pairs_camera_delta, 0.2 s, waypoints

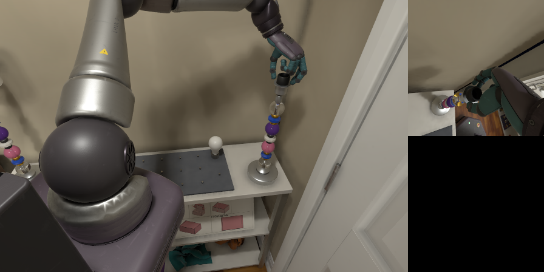R 243 -179 734, -1 77 64, 90 29 -33, 44, tips 15 18 124, 24 76 125, 6 76 125, -10 40 63, -22 40 57. Base. Camera 765, 0 -77 -64

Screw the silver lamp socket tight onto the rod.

position x=-2 y=+2 z=+0 rotation rx=-0.2 ry=-27.4 rz=-23.5 grip=+1 thumb thumb_x=+0 thumb_y=-1 thumb_z=+0 index index_x=+0 index_y=+1 index_z=+0 middle middle_x=+0 middle_y=+0 middle_z=+0 ring ring_x=+0 ring_y=+0 ring_z=+2 little little_x=+0 little_y=+0 little_z=+1 | base forward=+0 left=+0 turn_left=+0.0
